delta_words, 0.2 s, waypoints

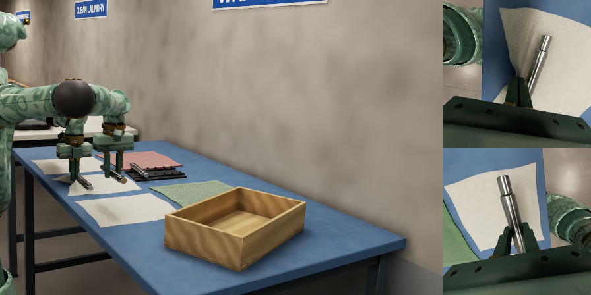R -304 376 1387, 0 100 0, -84 0 -55, 23. L -493 463 1630, 1 100 -1, 84 0 54, 2. Base. Camera 496, 1 20 98, 100 -6 0

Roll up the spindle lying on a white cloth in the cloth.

R left 1 up 2 close 10 L right 6 up 6 away 4 tipaway 1 open 1 B500500500
